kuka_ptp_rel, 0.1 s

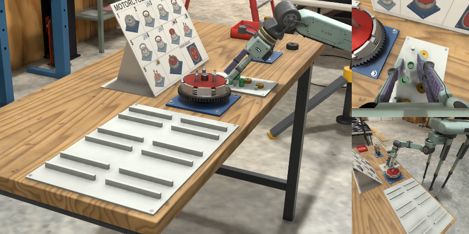R joints 66 78 -73 128 -101 74 18, 713 64 36, 46 41 -79, 66 -75 0, 32. Torso joints 619. Base. Camera -447 1326 626, 69 -61 -40, -66 -75 2

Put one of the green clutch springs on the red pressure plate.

GRIP(0.4)
